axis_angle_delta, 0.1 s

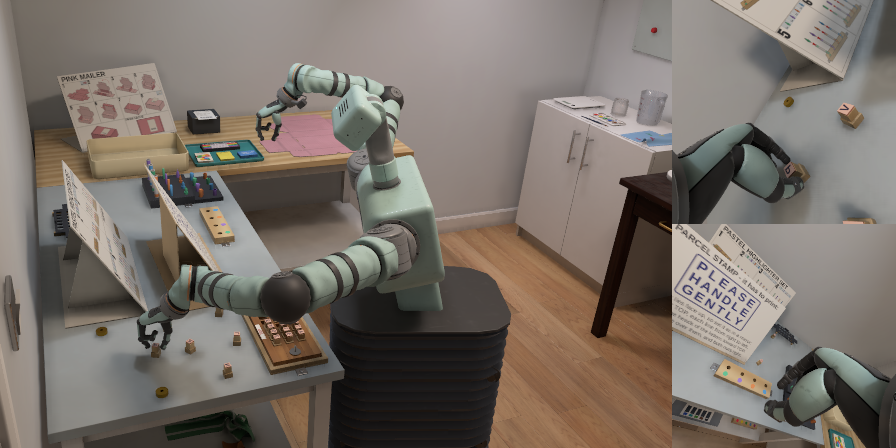R 398 -399 303, 0 0 -100, 100 0 0, 10, tips 13 23 104, 13 55 105, 5 36 62. L 614 244 30, 0 0 -100, -99 11 0, 11, tips 13 -22 104, 13 -57 105, 6 -36 62. Base. Camera 306 1511 970, -6 -90 -44, -100 4 5

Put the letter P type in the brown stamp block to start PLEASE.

right position: 0.0 0.0 0.0; rotation: -0.18 -0.98 -0.07 0.1; gripper: 1.1; thumb: 0.0 0.0 0.0; index: 0.0 0.0 0.0; middle: 0.0 0.0 0.0
left position: 0.0 0.0 0.0; gripper: 0.5; thumb: 0.0 -0.4 0.0; index: 0.1 0.5 0.0; middle: 0.0 0.0 0.0
base: 0.0 0.0 0.0
